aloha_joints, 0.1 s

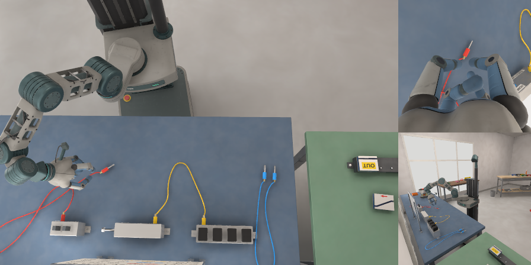R joints 26 19 36 85 -63 72 3, 527 -202 76, -7 46 -89, 98 18 1, 22, tips 0 -20 157, 26 0 158, 0 20 158, 24 0 99. Torso joints 553. Base. Camera 833 244 1292, -31 0 -95, 16 99 -5
[0.458, 0.333, 0.633, 1.483, -1.095, 1.265, 0.048, 0.14, 0.000, -0.020, 0.157, 0.026, 0.000, 0.158, 0.000, 0.020, 0.158, 0.024, 0.000, 0.099, 0.553, 0.000, 0.000, 0.000]

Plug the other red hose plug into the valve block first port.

[0.372, 0.426, 0.611, 1.539, -0.975, 1.266, -0.099, 0.13, 0.000, -0.021, 0.158, 0.026, 0.000, 0.158, 0.000, 0.020, 0.158, 0.024, 0.000, 0.099, 0.551, 0.000, 0.000, 0.000]
